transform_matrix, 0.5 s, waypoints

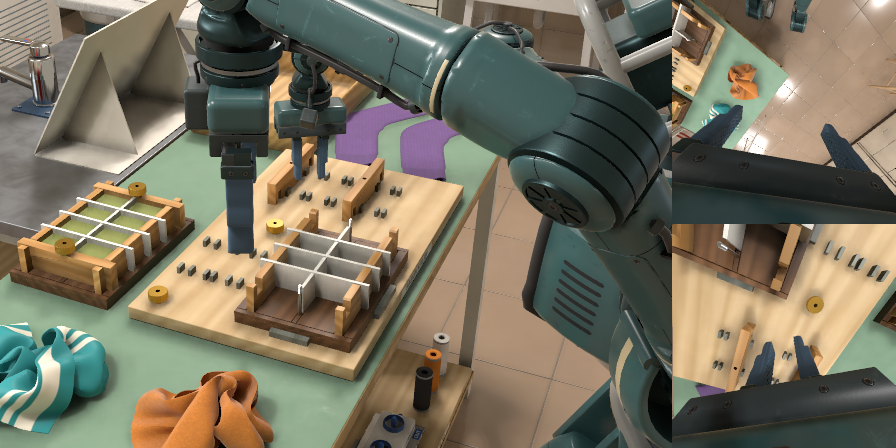R 386 -554 120, 0 1 -100, 99 17 0, 28. L 469 117 447, 0 0 -100, 0 100 0, 110. Base. Camera 438 844 867, -6 -85 -52, -100 5 3
right matrix: -0.171 0.985 -0.002 0.386 0.985 0.172 0.008 -0.554 0.008 -0.001 -1.000 0.120; gripper: 0.028
left matrix: -1.000 0.000 0.001 0.469 0.000 1.000 0.000 0.117 -0.001 0.000 -1.000 0.447; gripper: 0.110
base: 0.000 0.000 0.000

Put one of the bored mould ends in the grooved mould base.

right matrix: 0.383 0.924 -0.004 0.420 0.924 -0.383 -0.001 -0.656 -0.002 -0.003 -1.000 0.115
left matrix: -1.000 0.000 0.000 0.469 0.000 1.000 0.000 0.117 0.000 0.000 -1.000 0.447
